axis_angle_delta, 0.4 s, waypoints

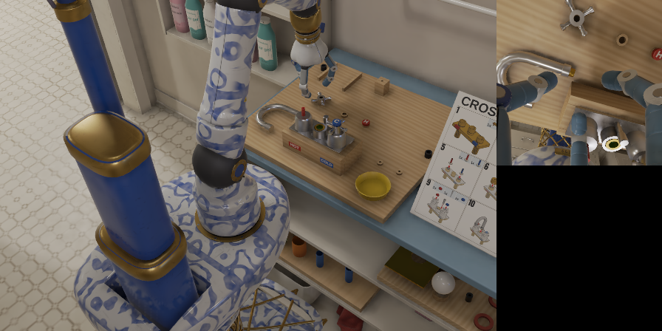R 483 79 884, 8 0 -100, -22 -98 -2, 52, tips 0 -34 146, 30 17 147, -30 17 147. Base. Camera -485 -652 1799, 49 52 -70, 65 -76 -10

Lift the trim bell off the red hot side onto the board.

position: -7.9 -3.4 2.4; rotation: -0.05 0.19 0.98 21.8; gripper: 5.2; thumb: 0.0 -0.1 0.1; index: 0.0 0.0 0.0; middle: 0.0 0.0 0.0
base: 0.0 0.0 0.0
